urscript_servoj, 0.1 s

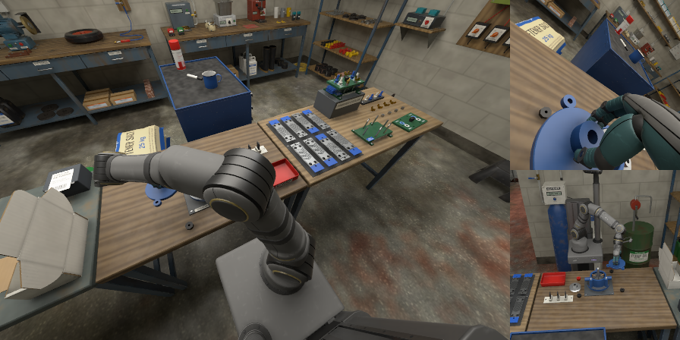R joints -44 18 1 92 -40 62 86, 455 262 184, -1 0 -100, 91 -42 -1, 33, tips 13 15 104, 21 61 105, 5 62 105. Torso joints 513. Base. Camera 8 126 659, 56 -28 -78, -45 -89 0
servoj([-0.7687, 0.3216, 0.0157, 1.6093, -0.6899, 1.0794, 1.5072])
rq_move(150)
set_thumb([0.013, 0.015, 0.104])
set_index([0.021, 0.061, 0.105])
set_middle([0.005, 0.062, 0.105])
set_torso([0.513])
set_base([0.000, 0.000, 0.0000])

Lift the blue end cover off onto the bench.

servoj([-0.8887, 0.5697, 0.0217, 1.4386, -0.7013, 1.2028, 1.8036])
rq_move(197)
set_thumb([0.016, 0.052, 0.090])
set_index([0.018, 0.042, 0.099])
set_middle([0.005, 0.043, 0.097])
set_base([0.000, 0.000, 0.0001])
